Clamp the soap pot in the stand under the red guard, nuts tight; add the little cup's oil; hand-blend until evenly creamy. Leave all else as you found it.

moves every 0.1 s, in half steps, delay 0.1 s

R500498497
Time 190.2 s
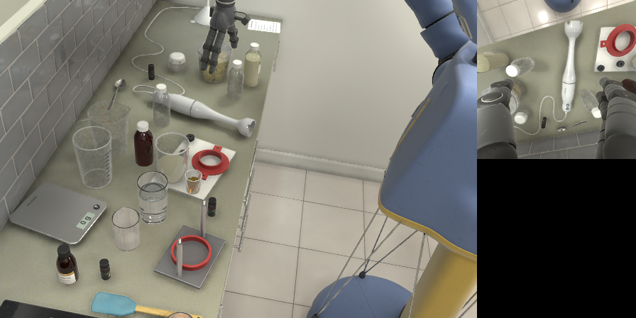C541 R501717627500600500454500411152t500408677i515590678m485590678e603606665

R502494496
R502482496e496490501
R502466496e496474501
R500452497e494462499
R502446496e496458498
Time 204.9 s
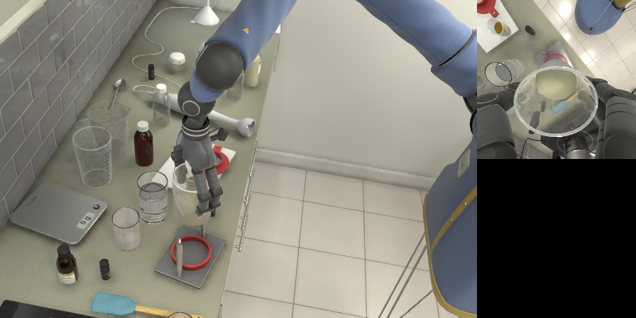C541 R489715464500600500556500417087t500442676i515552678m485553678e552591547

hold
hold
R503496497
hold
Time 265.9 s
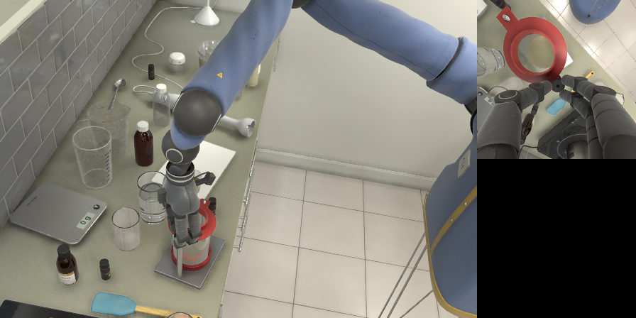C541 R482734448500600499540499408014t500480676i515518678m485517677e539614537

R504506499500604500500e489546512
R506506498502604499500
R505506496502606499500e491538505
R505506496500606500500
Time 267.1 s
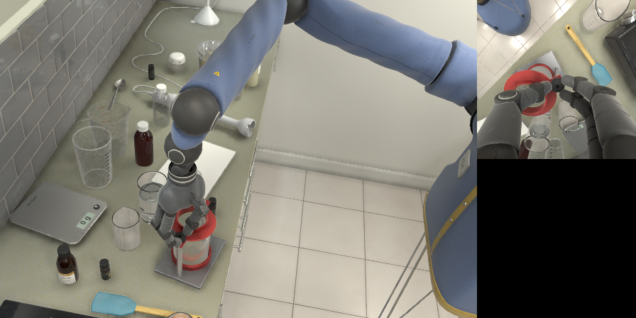C541 R483734448499600500420499440014t500480676i515518678m485517677e536626541

R502498499500430500500
R502498499500410500500e507470489
R500498497500402500500t500506498i500496498m500497499
R500498497500398500500
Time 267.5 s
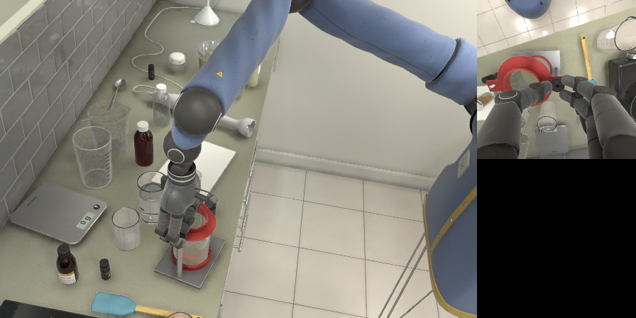C541 R482733449500600499460499408014t500481676i515519678m485516677e538618539

R500498497500398500500t500505499m500498500e506470485
R500498497500402500500
R502498496500408500500
R502500496500412500500
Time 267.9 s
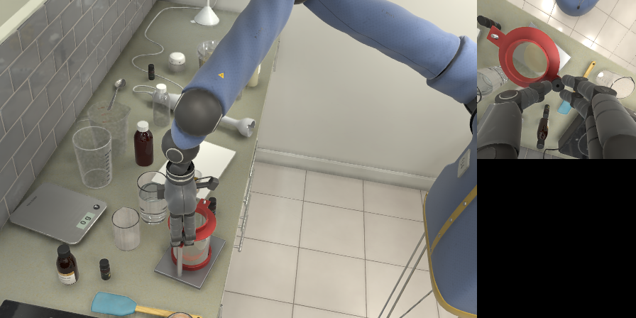C541 R482733448500600499531499405015t500480676i515519678m485517678e539611535

R503498497500408500500
R503498497500402500500
R502500496500398500500
R502500496500394500500
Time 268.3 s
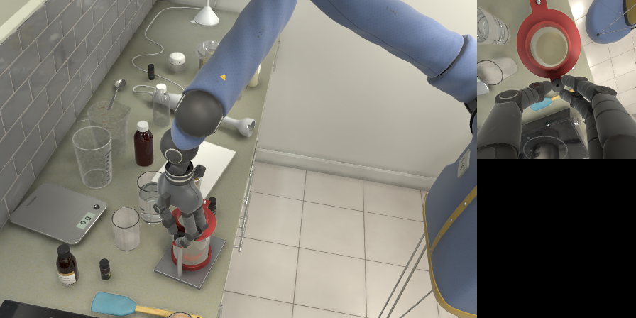C541 R482733448501600499585499447015t500480677i515518678m485517678e541605532

R503498497500392500500
R503498497500394500500e512464467
R503500497500394500500
R503500497500394500500i500498500
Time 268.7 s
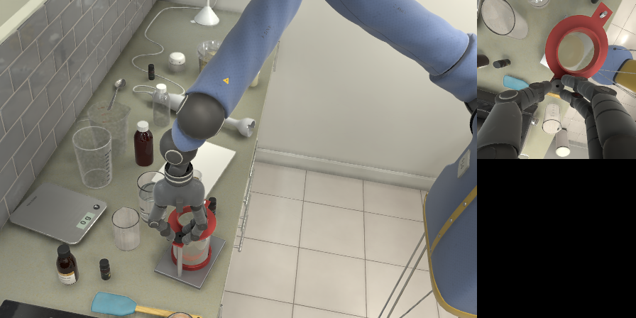C541 R482733448501600500598499521015t500480677i515518678m485517678e543598526

R503500497498394501500e514464463
R503500497498392501500
R503500497501392502500
R503500497501398502500
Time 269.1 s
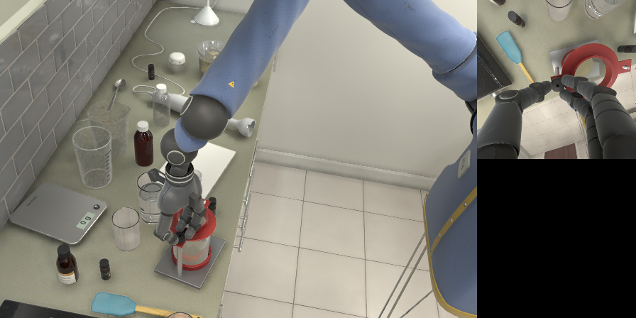C541 R482733447501600500554500584015t500480677i515519678m485517678e547589519

R502504499500434500500
R502508499500478500500e489518506
R500508500500534500500e476544534
R500508500500580500500
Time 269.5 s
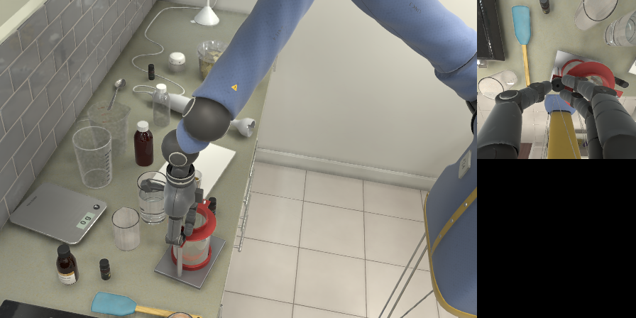C541 R482733447500600501521499598015t500480676i515519678m485517678e549585514

R500506500500604500500
R500506500500610500500t500506498i500497499m500496499
R500506500500610500500
R501506502500610500500e478552530
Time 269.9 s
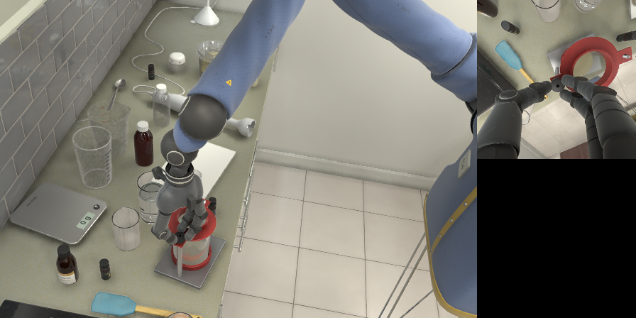C541 R482733448501600500580500560015t500480676i515518678m485517678e545594524

R501508502502610499500
R501506502502610499500
R503506500500608500500e484550525
R504508502500606500500t500507497i500495499m500495498
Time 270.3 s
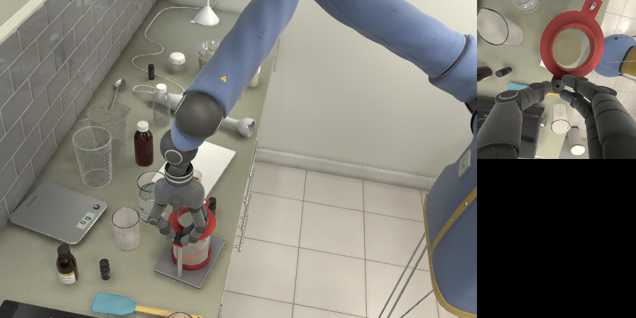C541 R482734448501600499599499486015t500480676i515519678m485517678e541603530

R504506502502600499500e490532513
R504506499502592499500
R504506499502592499500e490530510
R504506499500598500500
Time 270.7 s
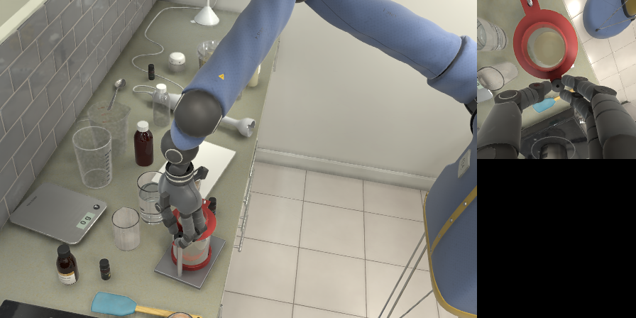C541 R482734448500600499568499426014t500480676i515518678m485517677e540609534

R504506499500602500500
R504506499500604500500e489544514
R506506498502604499500
R506506498502604499500
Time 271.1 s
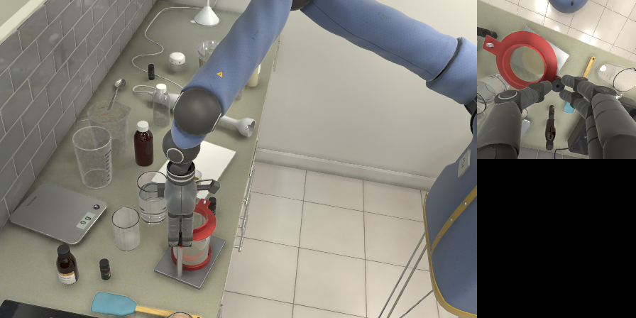C541 R482734449500600499502499400014t500480676i515518678m485517677e538616538

R505506496500604500500e489542509
R505506496500604500500
R505506496500600500500
R503506497500568500500
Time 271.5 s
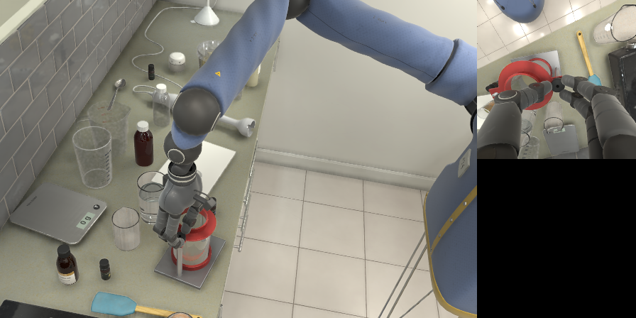C541 R483734448499600499434499425015t500480676i515518678m485517677e537623540

R503506497502530499500
hold
hold
R503500497e502490496
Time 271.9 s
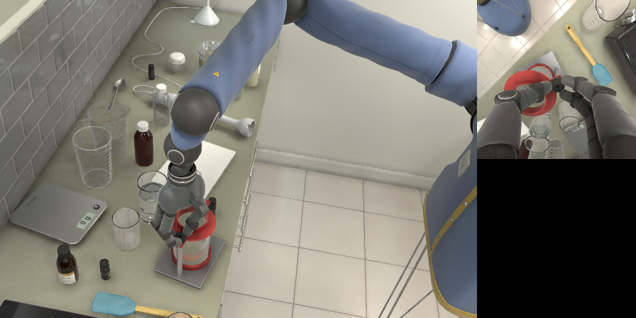C541 R483734448500600500420500440014t500480676i515518678m485517677e536626540

R503496497500496500500e507470492
R500496497500464500500e510458490
R502496499500430500500
R502496499500408500500e507468489
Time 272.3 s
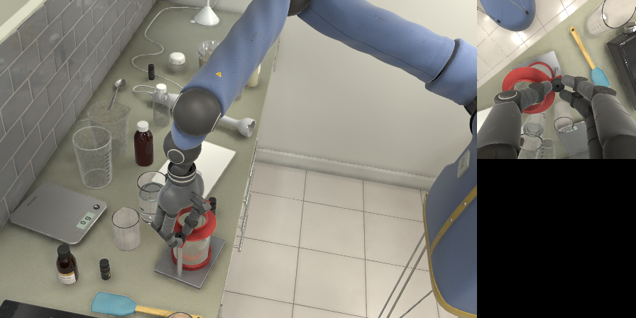C541 R482733449500600500432500427014t500481676i515518678m485516677e537620539

R500498497500402500500t500505499i500497499m500498500
R500498497500398500500e507468484
R500500497500398500500
R500498497500402500500
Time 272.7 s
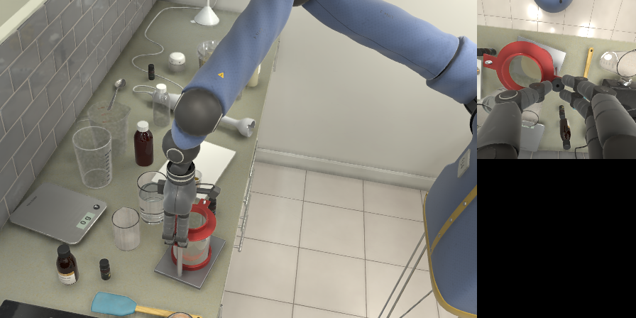C541 R482733449500600499497499400014t500481676i515519678m485517678e539612536

R502500496500408500500
R502500496500412500500
R503500497500408500500
R503500497500402500500
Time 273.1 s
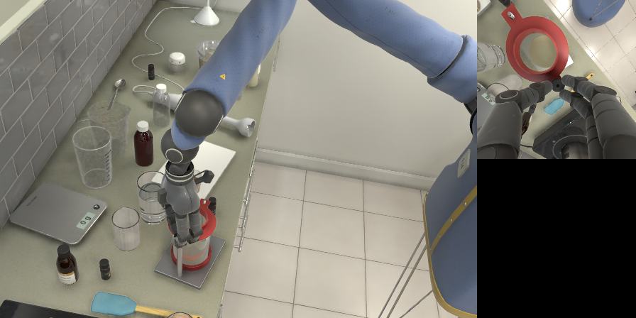C541 R482733448500600500560499420014t500481676i515519678m485516678e541606533

R503500497500398500500
R502500496500394500500
R502500496500394500500e510466468
R503500497500394500500
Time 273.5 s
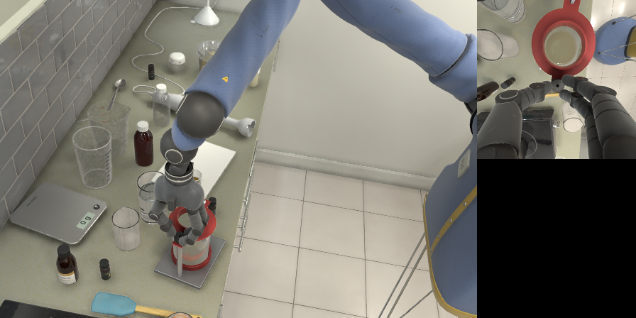C541 R482733448501600500599499483014t500481676i515519678m485516678e543600529

R503500497500394500500e514462463
R503500497500392500500
R503500497500392500500
R503500497500394500500
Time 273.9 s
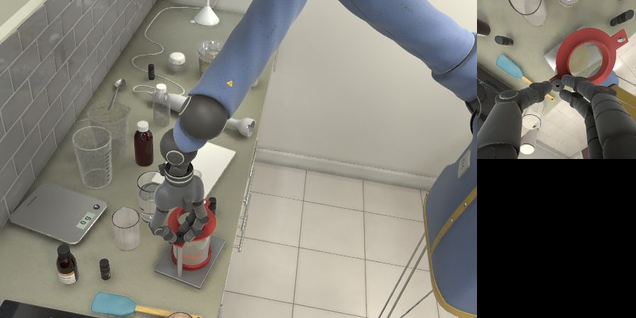C541 R482733448501600500582499557014t500481676i515519678m485516678e546591521

R503500497500394500500e516466456
R503500497500398500500
R503504497500432500500
R502506499498478501500e491516508
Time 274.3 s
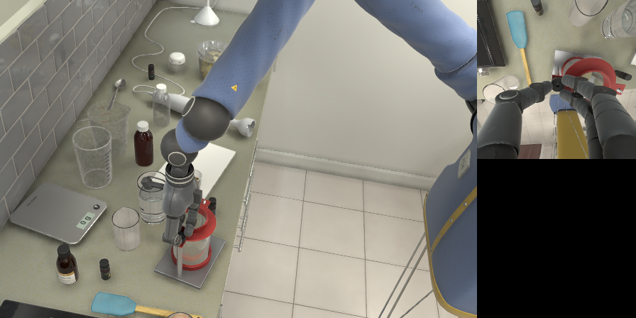C541 R482733447501600501522499597014t500481676i515519678m485516678e550583512

R500506500498534501500e476544540
R498506501500580500500
R498506501500604500500
R500506500503610500500
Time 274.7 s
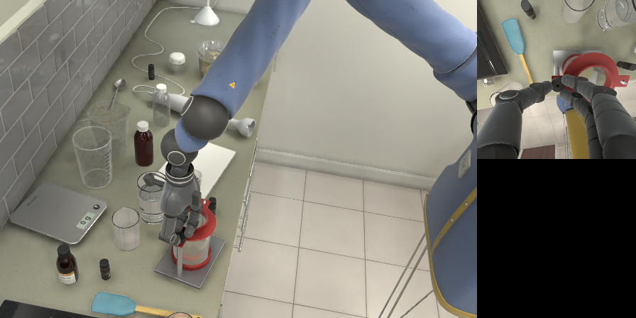C541 R482733447501600500551500586014t500481676i515519678m485517678e548588518

R500506500503610500500
R501506502500610500500e478552533
R501506502500610500500
R503506503500610500500
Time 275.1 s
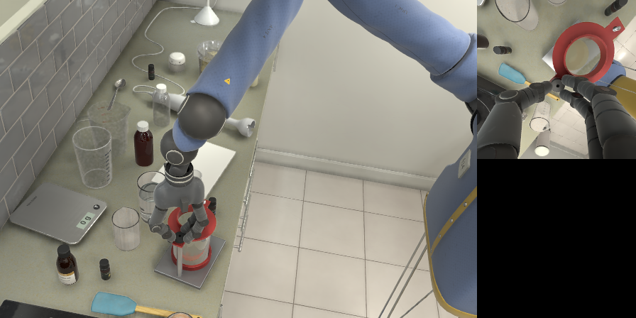C541 R482733448500600499597500525014t500481676i515519678m485517678e544597526

R503506500502610499500e482550525
R504506502502610499500
R503506500502602499500
R504506499500594500500e490532513
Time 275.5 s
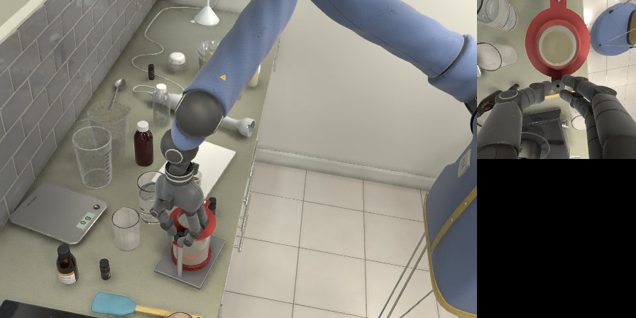C541 R482733448500600499587499450014t500481676i515519678m485517678e541605532

R504506499500592500500e493522508
R506506501502598499500
R504506499502602499500
R506506498500604500500e487544513
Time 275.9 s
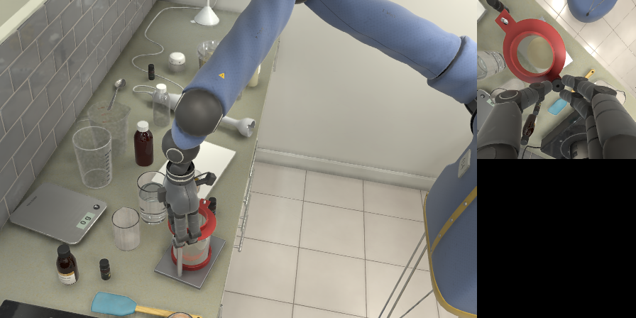C541 R482733449500600499536499407014t500481676i515519678m485517678e540610535

R506506498500604500500
R506506498500604500500
R505506496500604500500e489542509
R505506496500604500500
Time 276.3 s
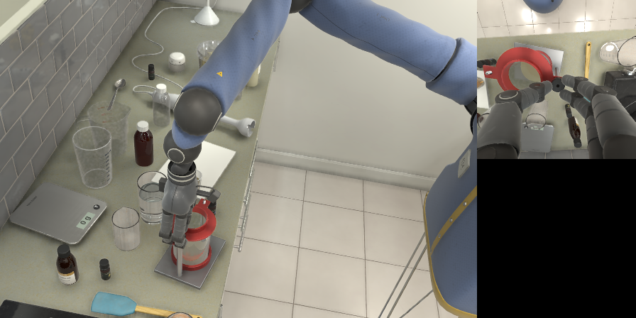C541 R482733449499600499464499407014t500481676i515519678m485517678e538618539

R503506495500598500500
R502506496500564500500
R502506496500526500500
hold
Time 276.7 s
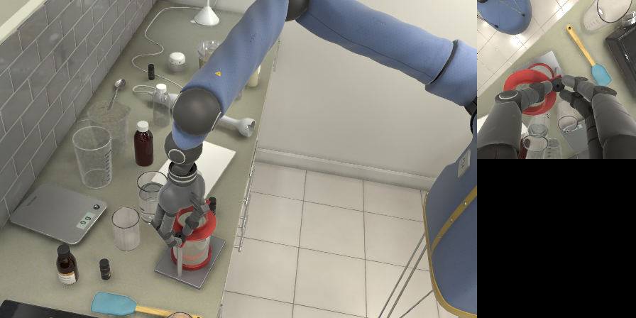C541 R483734449499600500421499439014t500481676i515519678m485517678e536624540

hold
R502500496e501490494
R502496496500496500500e506470488
R500496497500464500500e509458485
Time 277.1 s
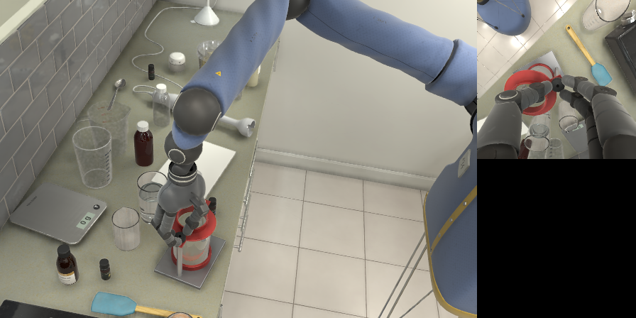C541 R483733448499600500421499439014t500481676i515518678m485517678e537623540

R502496499500430500500
R502498499500410500500e507468487
R500498497500402500500
R500498497500402500500
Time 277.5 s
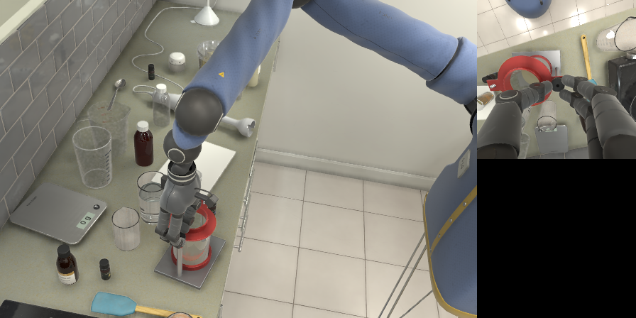C541 R482733449499600500461500408014t500481676i515519678m485516678e539614537

R500498497500408500500e506474485
R500498497500412500500e503484487
R502498496500408500500
R500500497500402500500m500497499
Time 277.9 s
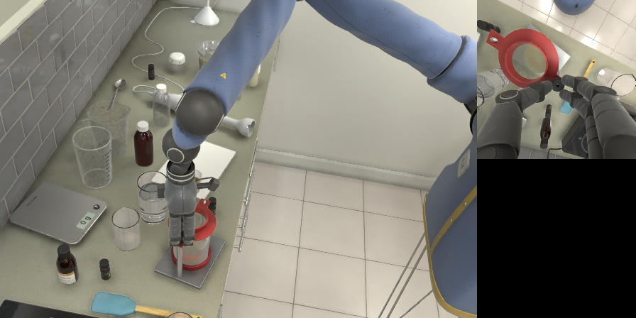C541 R482733449500600499527499404014t500481676i515518678m485516678e540608534

R502498496500398500500
R502498496500394500500e509466472
R502500496500392500500
R503498497500394500500e512462467
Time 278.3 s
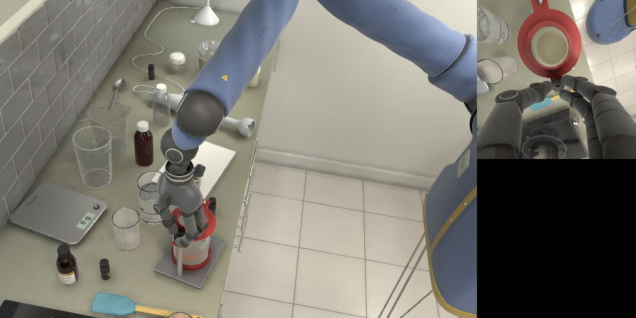C541 R482733448501600499586499448013t500481676i515518678m485516678e542602530

R503500497500394500500
R503500497500394500500
R503500497500394500500e513466462
R503500497500392500500
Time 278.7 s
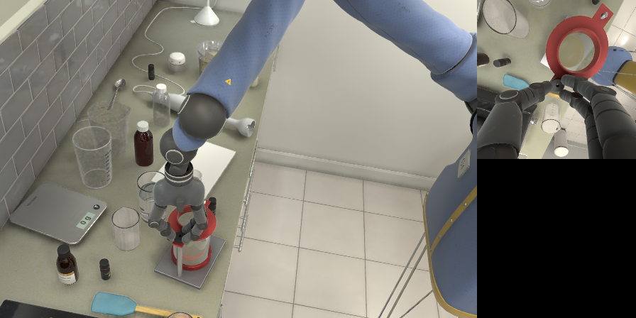C541 R482733448501600500597499523013t500481676i515518678m485516678e545594524

R503500497500392500500
R503500497500394500500e515468457
R503500497498394501500
R503500497500400500500
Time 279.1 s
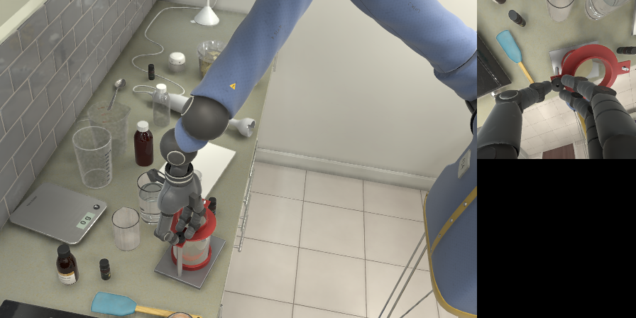C541 R482733447501600500553499585013t500481676i515518678m485516678e549585515

R502502499501436502500
R502506499501484502500e493512501
R500506500500540500500
R500506500500584500500
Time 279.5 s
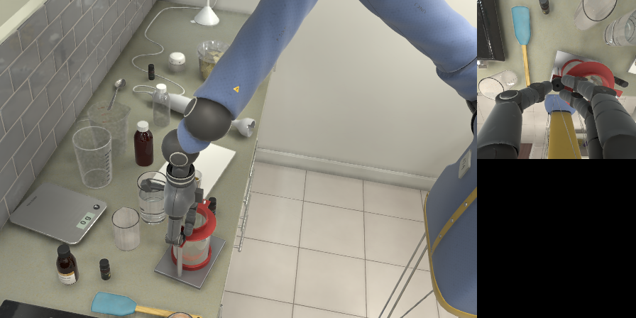C541 R482733447500600501522499598013t500481676i515518678m485516678e551581510

R500506500500604500500
R500506500500610500500e475548543
R501506502500610500500
R501506502500610500500
